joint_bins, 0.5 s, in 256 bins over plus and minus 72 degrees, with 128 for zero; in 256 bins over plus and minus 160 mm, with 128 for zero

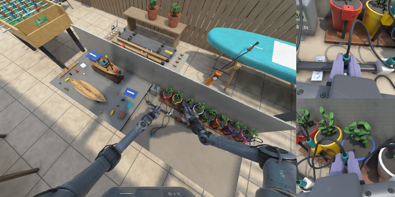R joints 31 55 -98 88 40 -26 72, 491 -338 130, 87 5 -50, 6 -100 0, 13. L joints 15 -4 -44 46 1 0 9, 520 -104 58, 68 -55 -50, -63 -78 0, 13. Torso joints 624. Base. Head 0 66. Camera 220 0 954, 41 0 -91, 0 -100 0

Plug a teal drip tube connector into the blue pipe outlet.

128 128 128 127 128 128 128 81 128 128 128 127 128 130 128 82 129 128 128 128 128 128
